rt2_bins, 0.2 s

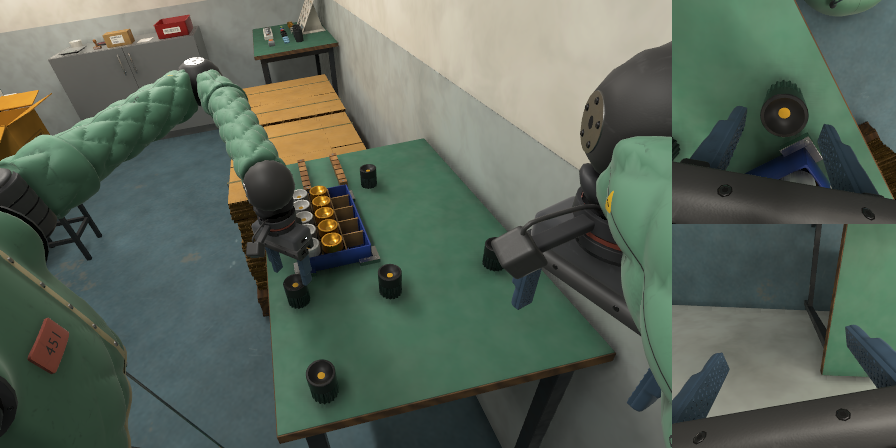R 654 -380 319, 0 0 -100, 0 100 0, 110. L 506 87 92, 0 0 -100, -49 87 0, 68. Base. Camera 396 -490 638, 29 74 -61, 89 -44 -12

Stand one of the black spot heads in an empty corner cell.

0 128 128 128 128 128 128 0 128 129 117 128 128 128 98 128 128 128
